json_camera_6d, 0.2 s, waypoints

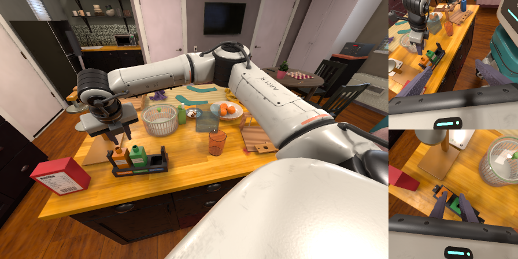R -272 34 490, -26 46 85, 81 -37 46, 35. L -301 119 156, 54 17 82, 68 49 -55, 128. Base. Head -42 40. Camera 531, 0 -77 -64
{"right": {"position": [-0.272, 0.034, 0.490], "rotation": [-0.527, -0.804, 0.273, 0.807, -0.374, 0.456], "gripper": 0.035}, "left": {"position": [-0.301, 0.119, 0.156], "rotation": [0.500, -0.852, -0.153, 0.676, 0.495, -0.546], "gripper": 0.128}, "base": [0.000, 0.000, 0.000], "head": [-0.739, 0.699]}

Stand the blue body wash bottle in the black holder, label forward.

{"right": {"position": [-0.221, 0.017, 0.493], "rotation": [-0.536, -0.798, 0.274, 0.802, -0.380, 0.461], "gripper": 0.035}, "left": {"position": [-0.301, 0.118, 0.156], "rotation": [0.500, -0.852, -0.152, 0.677, 0.495, -0.545], "gripper": 0.128}, "base": [0.000, 0.000, 0.000], "head": [-0.738, 0.699]}
